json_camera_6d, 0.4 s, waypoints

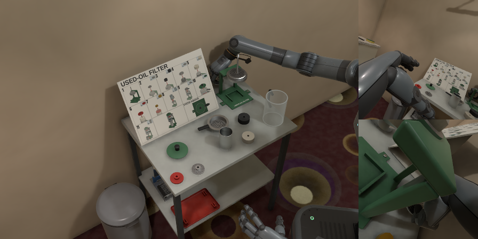R 190 -199 1883, -10 58 81, -83 40 -39, 7, tips 17 30 107, 25 61 109, 6 45 63, -13 42 57. L 262 300 1169, -6 -46 89, 95 26 20, 96, tips 17 13 122, 29 -106 123, 6 -107 125, -18 -107 121. Base. Camera 1978, -6 -70 -71
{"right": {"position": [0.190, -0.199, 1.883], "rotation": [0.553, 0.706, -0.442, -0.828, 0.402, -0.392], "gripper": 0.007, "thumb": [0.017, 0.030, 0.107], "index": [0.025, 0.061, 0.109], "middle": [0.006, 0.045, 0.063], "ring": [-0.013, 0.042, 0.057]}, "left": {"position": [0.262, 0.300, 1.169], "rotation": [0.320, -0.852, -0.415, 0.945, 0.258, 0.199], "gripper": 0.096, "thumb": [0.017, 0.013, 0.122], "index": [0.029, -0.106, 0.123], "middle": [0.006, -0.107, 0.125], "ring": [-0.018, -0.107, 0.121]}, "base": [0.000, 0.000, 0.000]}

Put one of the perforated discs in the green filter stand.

{"right": {"position": [0.207, -0.292, 1.777], "rotation": [0.608, 0.677, -0.415, -0.786, 0.441, -0.433], "gripper": 0.000, "thumb": [0.018, 0.038, 0.104], "index": [0.024, 0.052, 0.104], "middle": [0.006, 0.044, 0.064], "ring": [-0.013, 0.041, 0.058]}, "left": {"position": [0.262, 0.300, 1.169], "rotation": [0.320, -0.852, -0.415, 0.945, 0.258, 0.199], "gripper": 0.096, "thumb": [0.017, 0.013, 0.122], "index": [0.029, -0.106, 0.124], "middle": [0.006, -0.107, 0.125], "ring": [-0.018, -0.107, 0.121]}, "base": [0.000, 0.000, 0.000]}
